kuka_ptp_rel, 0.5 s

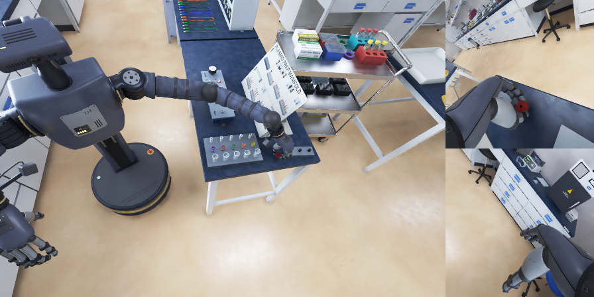R joints 105 53 -70 119 79 -98 62, 485 -200 1034, 0 0 -100, 100 0 0, 96, tips 15 -12 123, 21 106 124, 4 106 125, -13 107 122, -28 104 102. L joints 69 62 -52 49 61 -62 14, 616 664 834, -1 0 -100, -86 -50 0, 19, tips 16 -29 124, 24 -62 125, 6 -63 125, -10 -43 56, -22 -41 51. Torso joints 543. Base. Camera 791 104 1663, -36 36 -86, 58 81 9

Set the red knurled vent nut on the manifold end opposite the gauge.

R: PTP_REL {A1 -0.07, A2 -0.05, A3 -0.06, A4 -0.15, A5 -0.07, A6 0.07, A7 -0.10}
L: PTP_REL {A1 -5.88, A2 16.67, A3 0.64, A4 31.63, A5 -6.74, A6 -15.75, A7 37.76}
L: GRIP(3.3)
L: SET_thumb({thumb_x 0.7, thumb_y -5.1, thumb_z -2.0})
L: SET_index({index_x -0.2, index_y 1.8, index_z -0.6})
L: SET_middle({middle_x -0.1, middle_y 3.1, middle_z -0.8})
